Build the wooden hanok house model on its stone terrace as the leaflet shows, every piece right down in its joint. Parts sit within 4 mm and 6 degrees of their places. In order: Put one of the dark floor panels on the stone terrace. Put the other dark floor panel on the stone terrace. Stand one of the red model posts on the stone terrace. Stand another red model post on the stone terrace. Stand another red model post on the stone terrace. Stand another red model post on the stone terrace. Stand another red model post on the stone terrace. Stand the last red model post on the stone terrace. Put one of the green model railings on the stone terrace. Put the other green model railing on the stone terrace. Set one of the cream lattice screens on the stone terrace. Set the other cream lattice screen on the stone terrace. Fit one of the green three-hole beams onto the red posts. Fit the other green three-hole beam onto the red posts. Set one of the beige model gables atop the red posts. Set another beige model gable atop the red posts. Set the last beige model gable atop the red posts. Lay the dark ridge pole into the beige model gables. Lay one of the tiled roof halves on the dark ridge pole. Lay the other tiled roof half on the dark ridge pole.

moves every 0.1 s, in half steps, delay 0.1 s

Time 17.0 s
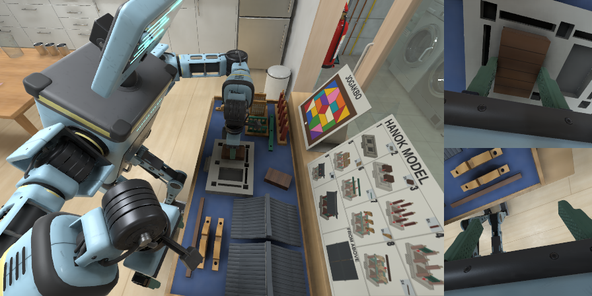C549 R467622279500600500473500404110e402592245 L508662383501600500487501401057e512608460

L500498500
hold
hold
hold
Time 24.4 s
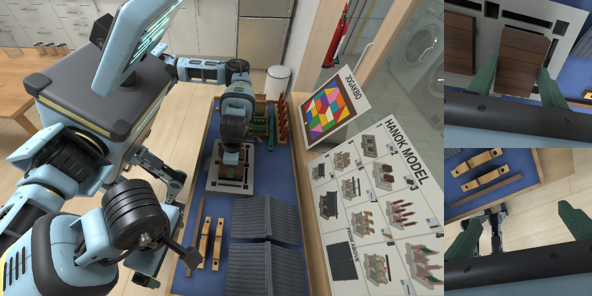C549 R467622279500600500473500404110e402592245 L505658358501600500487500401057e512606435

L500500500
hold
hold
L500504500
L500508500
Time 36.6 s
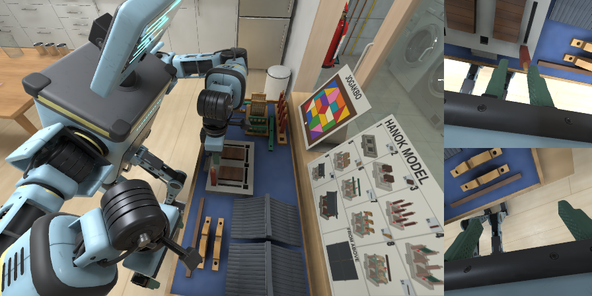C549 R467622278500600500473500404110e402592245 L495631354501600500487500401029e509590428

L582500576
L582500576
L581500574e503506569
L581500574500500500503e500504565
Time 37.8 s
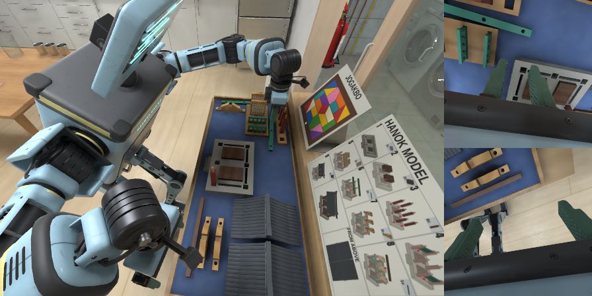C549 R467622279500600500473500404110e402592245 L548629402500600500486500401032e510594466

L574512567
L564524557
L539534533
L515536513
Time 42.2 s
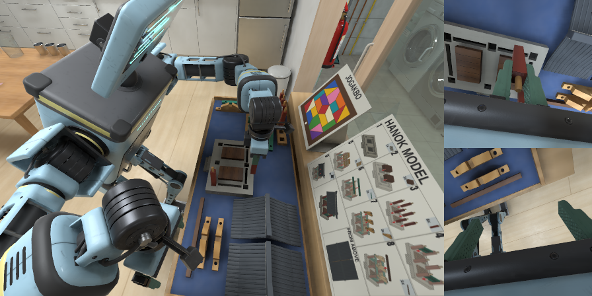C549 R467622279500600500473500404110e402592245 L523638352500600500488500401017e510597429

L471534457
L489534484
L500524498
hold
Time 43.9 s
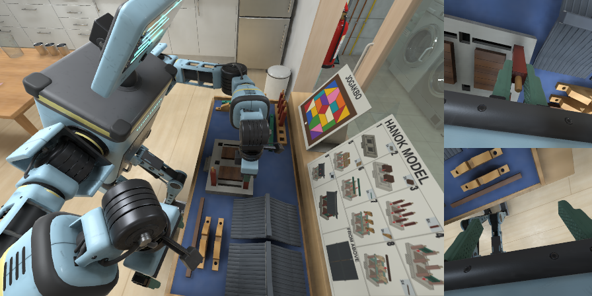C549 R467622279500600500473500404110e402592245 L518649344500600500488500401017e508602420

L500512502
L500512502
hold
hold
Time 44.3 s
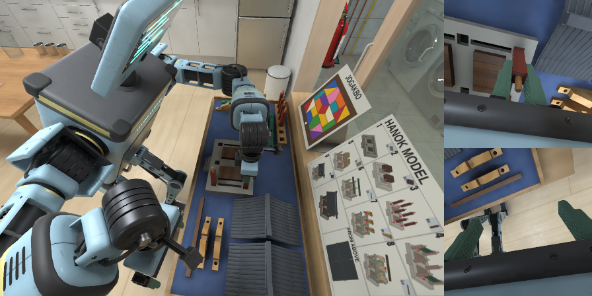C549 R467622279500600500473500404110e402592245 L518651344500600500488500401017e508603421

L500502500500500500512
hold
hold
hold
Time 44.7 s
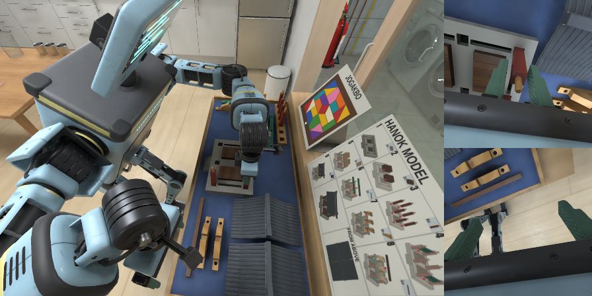C549 R467622279500600500473500404110e402592245 L518651344501600500488500401029e508603421

L500494500
L500476500
L500454500
L500430500
L505414505
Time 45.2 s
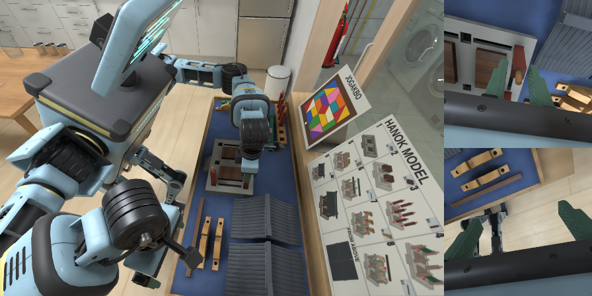C549 R467622279500600500473500404110e402592245 L518647344500600500488500401029e508601420

Re500500500 L518426531e502456522
L534446561
L546472581
L554490589
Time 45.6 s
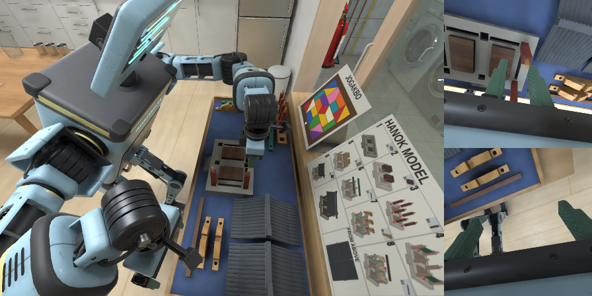C549 R467622278500600500473500404110e402592245 L522631351501600500488500401029e509593425

L554500591
L552500592e509502580
L552500592502502500500e504500575
L552498592502502500503e501500571
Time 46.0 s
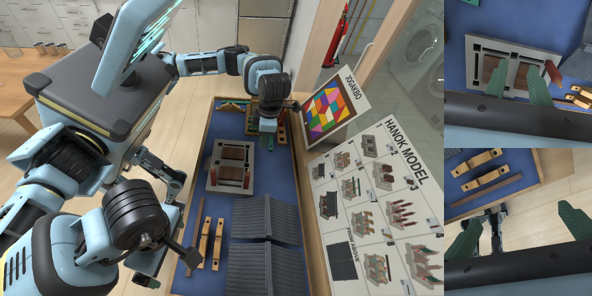C549 R467622279500600500473500404110e402592245 L533630370501600499488499401029e512593442

L552500592
L552500592
L553498594
L553500594
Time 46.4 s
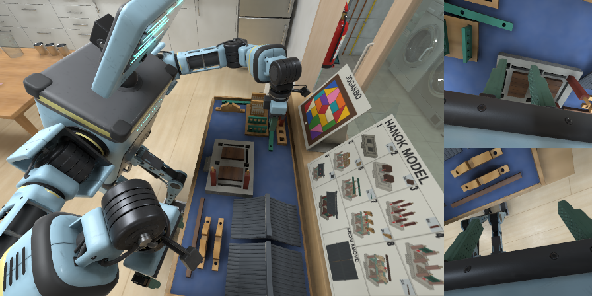C549 R467622279500600500473500404110e402592245 L544630390501600500487500401032e512594457

L554500591e490498553
L554500591
L552498590500500500500
L552502592
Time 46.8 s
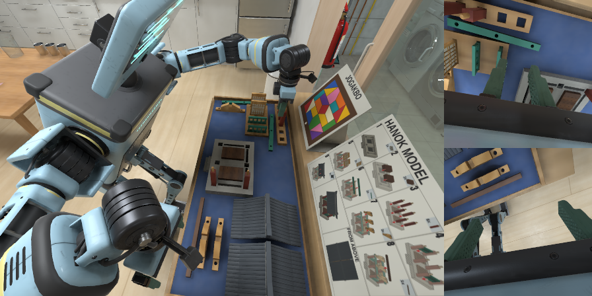C549 R467622279500600500473500404110e402592245 L556630410501600500487500401032e510595469

L548512582
L537526566
L524534540
L509534517
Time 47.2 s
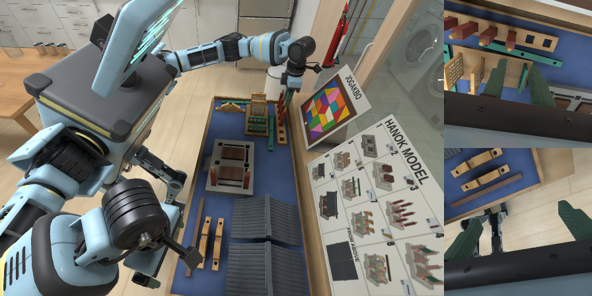C549 R467622279500600500473500404110e402592245 L566632427500600499487499401032e508597475

L503522504
hold
hold
hold
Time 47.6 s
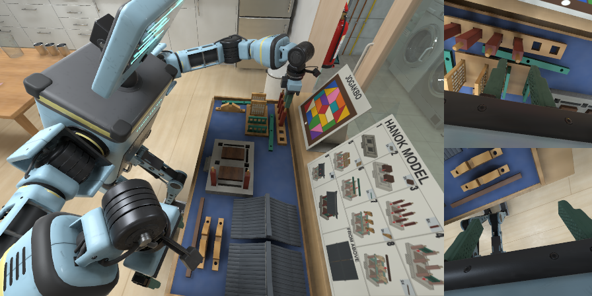C549 R467622279500600500473500404110e402592245 L567637429500600500487500401032e508599476

L502514500e498498502
L502528502
L502538502
L500546500
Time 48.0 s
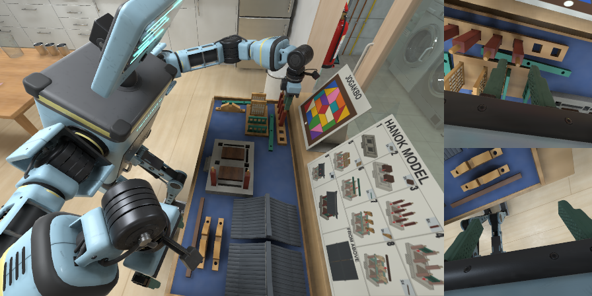C549 R467622279500600500473500404110e402592245 L568641430501600500487500401032e508599476

L500548500
L500546500
L500540500
L500532500
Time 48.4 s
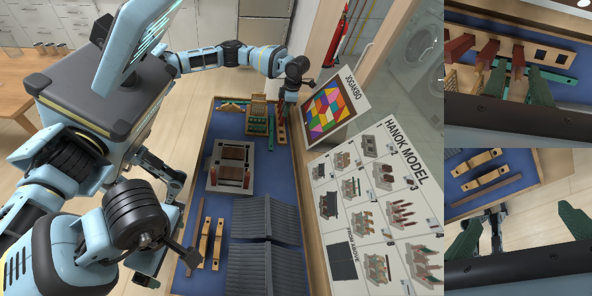C549 R467622279500600500473500404110e402592245 L568651430500600500487500401032e508604477

L498518500
L500506500
hold
L500500498500500500468
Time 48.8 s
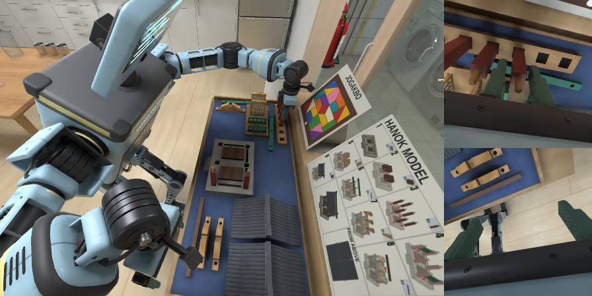C549 R467622279500600500473500404110e402592245 L568654430501600500487500401032e508607478

hold
hold
hold
L500498500
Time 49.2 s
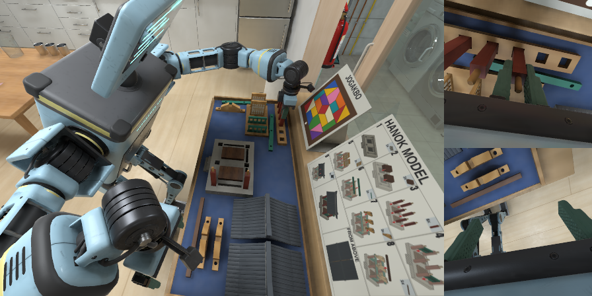C549 R467622279500600500473500404110e402592245 L568654429501600500487500401018e508607478

L500488500
L500476500
L500466500
L500460500
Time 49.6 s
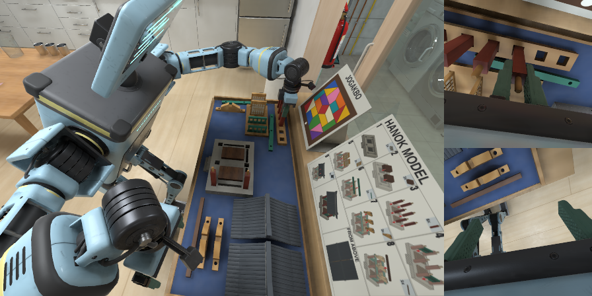C549 R467622279500600500473500404110e402592245 L568651429501600500487500401017e508606478

L500444498e499470496
L493430493e501462494
L469436477
L443456458
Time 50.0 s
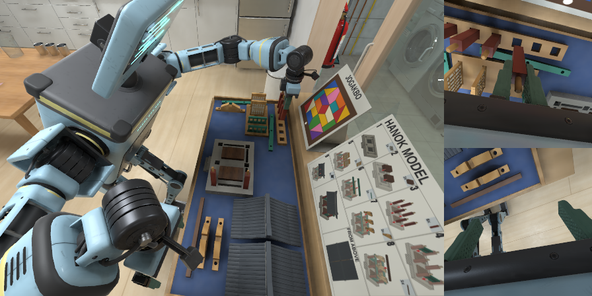C549 R467622279500600500473500404110e402592245 L566638428501600500487500401017e508600477

L426480445
L419496440
L416504437
L416506437e501498496
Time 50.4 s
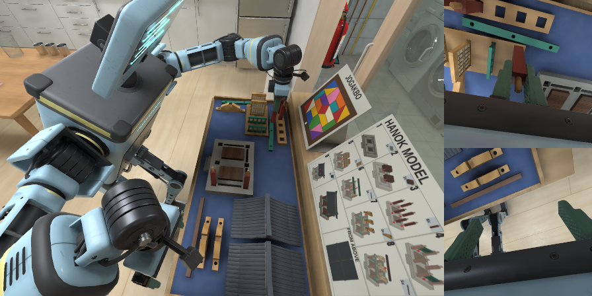C549 R467622279500600500473500404110e402592245 L550634417501600500487500401017e507598478

L416504437
L416504437
L417504439
L419506438
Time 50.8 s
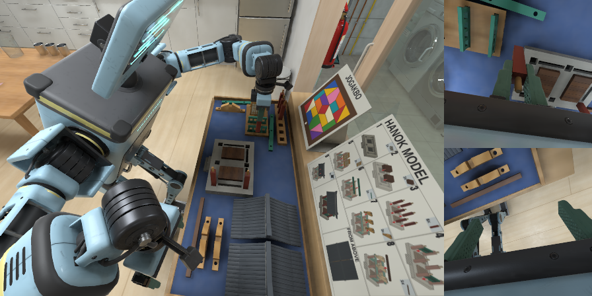C549 R467622279500600500473500404110e402592245 L532635403501600500487500401017e508598475

L419504438
L419504438
L417504439e511492449
L417504439e509490443
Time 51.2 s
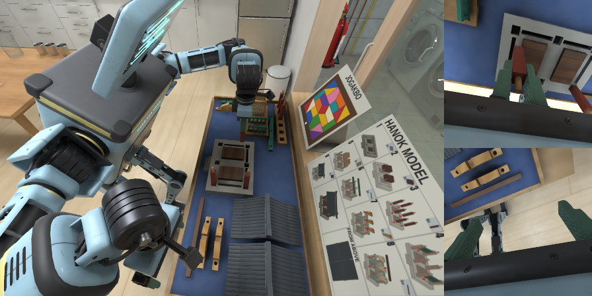C549 R467622279500600500473500404110e402592245 L515636390501600500487500401017e511598467

L419504438e508490435
L419508440e506492434
L431518446
L445532458
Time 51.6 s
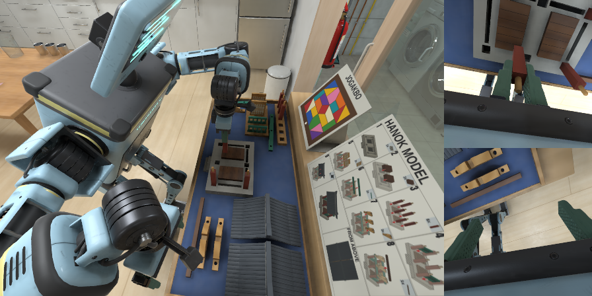C549 R467622279500600500473500404110e402591245 L498638377501600500487500401017e512596453

L467540478
L488534490
L498520498
hold
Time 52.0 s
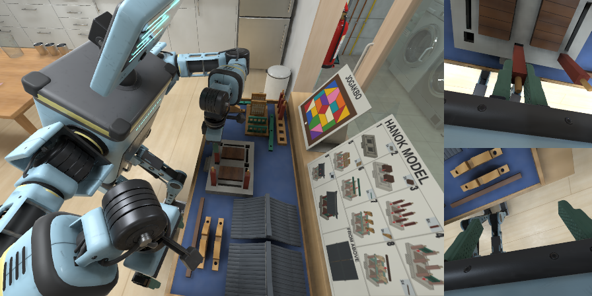C549 R467622279500600500473500404110e402591245 L492645373501600500487500401017e513599446

L500500500
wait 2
L500504500
L500508500
L498510500
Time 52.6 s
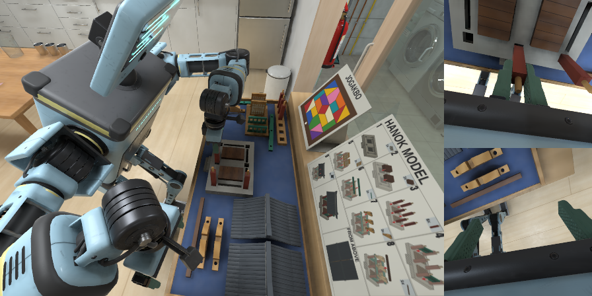C549 R467622279500600500473500404110e402591245 L492646373501600500487500401017e513600446

L500508500
L500506500
L500506500
L500508500
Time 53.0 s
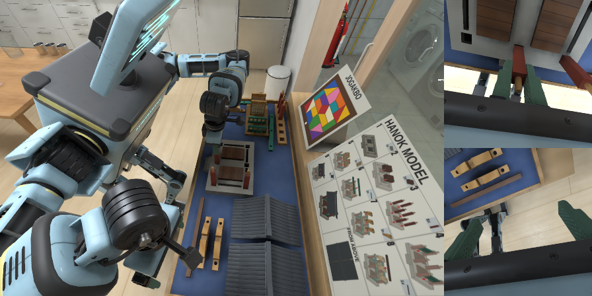C549 R467622279500600500473500404110e402591245 L492648373501600500487500401017e513601446

L500508500
L500510500
L500510500500498500500
L500510500
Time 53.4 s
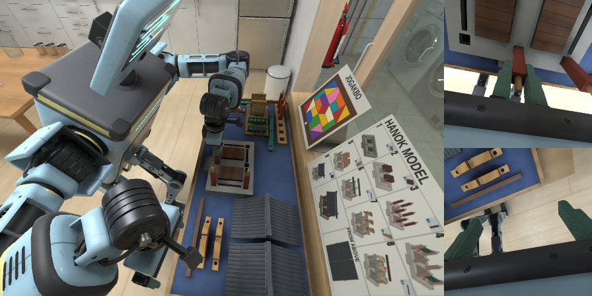C549 R467622279500600500473500404110e402591245 L492650373501600500487500401017e513602446

L500510500
hold
L500502500
hold
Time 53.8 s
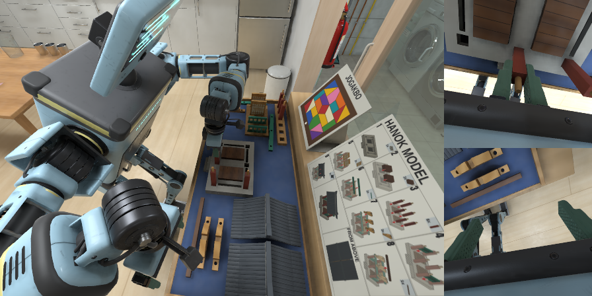C549 R467622279500600500473500404110e402591245 L492651373501600500488500401017e513603446

hold
L500500500500500500512
hold
hold
hold
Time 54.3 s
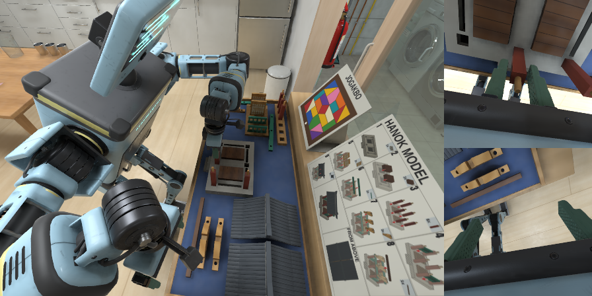C549 R467622279500600500473500404110e402591245 L492652373501600500488500401029e513603446

L500488500
L500466500
L502438500
L502414502
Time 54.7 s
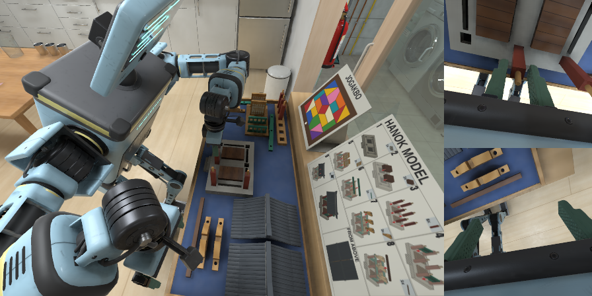C549 R467622279500600500473500404110e402591245 L492647373501600500488500401029e513602446

L517416515e497448517
L544438540
L569464560500500500500
L581484570e491492581
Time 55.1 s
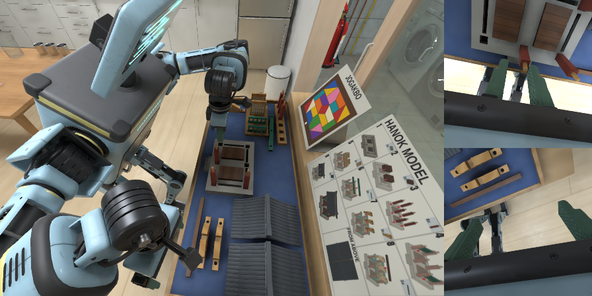C549 R467622278500600500473500404110e402592245 L498631378501600500488500401029e512593450

L582498574e486488584
L581500572e485496572
L583500574e485506562
L581500574e486510554
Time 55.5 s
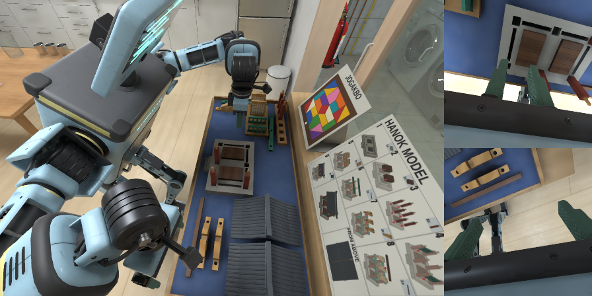C549 R467622279500600500473500404110e402592245 L515630394501600499488500401029e509591467

L582500574502500500503e485510550
L581498572e486504541
L581500572
L583500574
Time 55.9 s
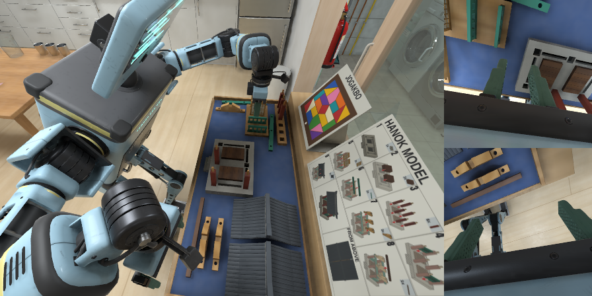C549 R467622279500600500473500404110e402592245 L533630410500600500487500401032e506593478

L583500574
L583500574
L581500572500500500500
L581500570
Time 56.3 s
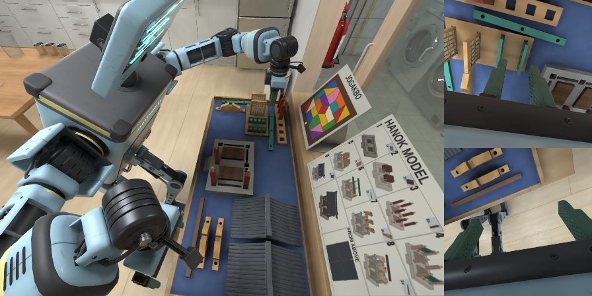C549 R467622279500600500473500404110e402592245 L551630425500600500487500401032e504595483

L578506568e501496494
L571518562e504498491
L553528545
L527538521
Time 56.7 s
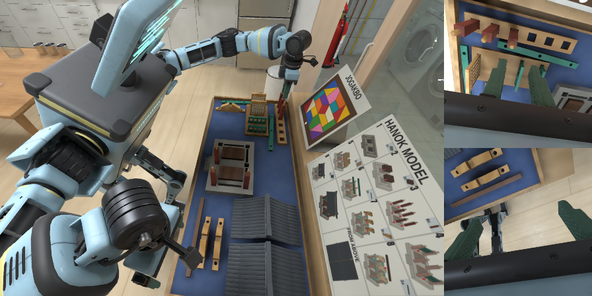C549 R467622279500600500473500404110e402592245 L567632440500600499487499401032e505595482

L509530504
L502514500
hold
hold
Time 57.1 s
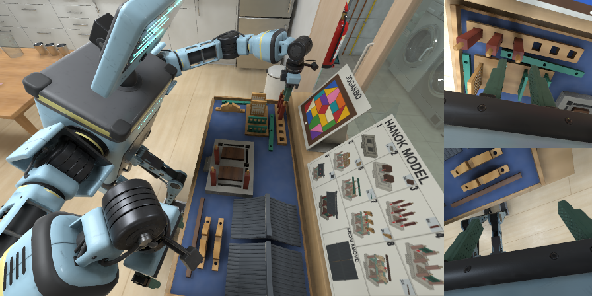C549 R467622279500600500473500404110e402592245 L569637441500600500487500401032e505598482

L500514500
L500528500
L500540500
L500546500
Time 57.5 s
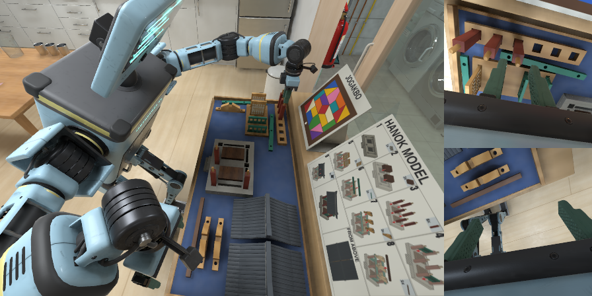C549 R467622279500600500473500404110e402592245 L569641441500600500487500401032e505599483

L500548500
L500548500
L500540500
L500532500
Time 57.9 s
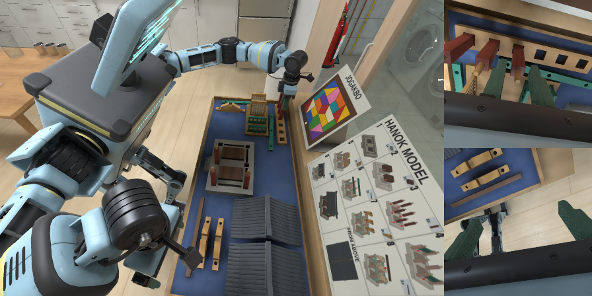C549 R467622279500600500473500404110e402592245 L569651441500600500487500401032e505604483

L500518500
hold
hold
L500500500500500500468
hold
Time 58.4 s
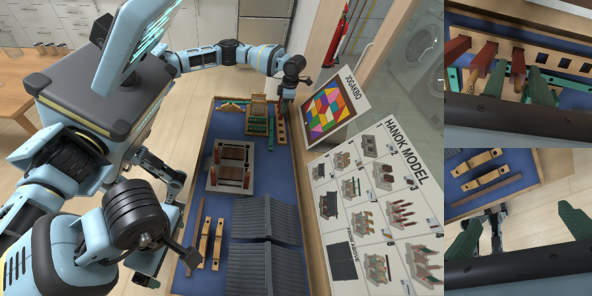C549 R467622279500600500473500404110e402592245 L569654441500600500487500401032e505606484

hold
hold
L500498500
L500486500e500488500
